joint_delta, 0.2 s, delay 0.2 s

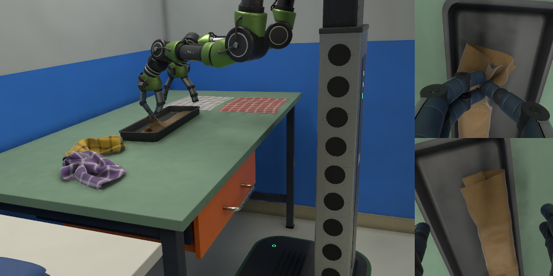R joints -15 5 89 -13 -55 -160, 550 -115 893, 0 0 -100, -100 2 0, 126, tips 0 -75 146, 12 74 147, -12 75 146. L joints -15 2 91 -14 -55 -158, 533 123 883, 0 0 -100, 100 5 0, 0, tips 0 6 145, 12 -6 147, -12 -5 147. Torso joints 762. Base. Camera -269 1350 1204, 41 -87 -28, -91 -42 -5

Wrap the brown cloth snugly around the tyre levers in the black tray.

Rt500501501i500500500m500500500 L499497507501495499501t500484493i500515494m500513494
